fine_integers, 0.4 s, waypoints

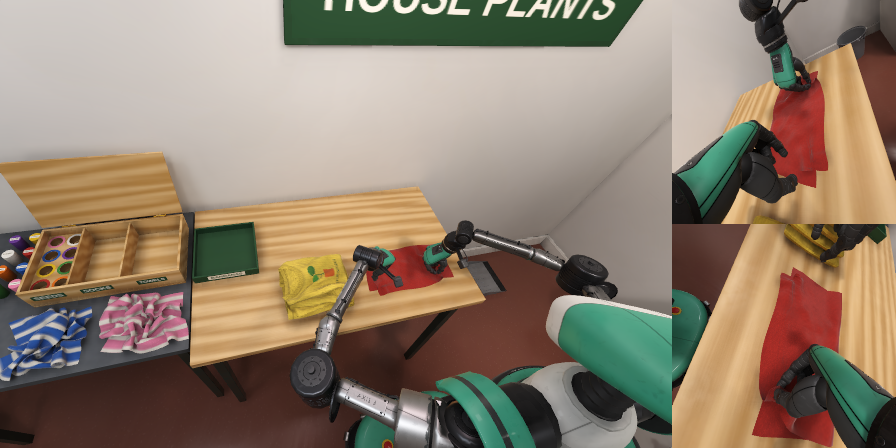R 526 -92 24, -15 -38 -91, 34 85 -41, 0, tips 15 39 123, 17 53 125, 7 45 63, -10 43 56, -22 42 51. L 525 149 88, 1 1 -100, -51 86 0, 16, tips 15 -25 124, 15 -69 126, 7 -44 74, -10 -40 66, -21 -39 59. Base. Camera 73 516 971, 60 -24 -76, -26 -96 10
52556,-9207,2370,-5668,-29428,6370,0,1539,3894,12345,1656,5267,12455,658,4481,6298,-1007,4337,5578,-2180,4185,5106,52541,14906,8811,-8313,30188,58,1643,1464,-2481,12413,1496,-6893,12560,665,-4354,7376,-1022,-4008,6577,-2145,-3863,5915,0,0,0

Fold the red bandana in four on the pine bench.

52714,-8862,2179,-5710,-29658,5661,0,1622,4977,11987,1831,4133,11993,656,4476,6278,-1013,4308,5573,-2112,4090,5173,52535,14895,8818,-8413,30177,96,1687,1499,-2612,12418,1459,-6939,12559,661,-4347,7378,-1028,-3997,6577,-2109,-3866,5914,2,-42,0
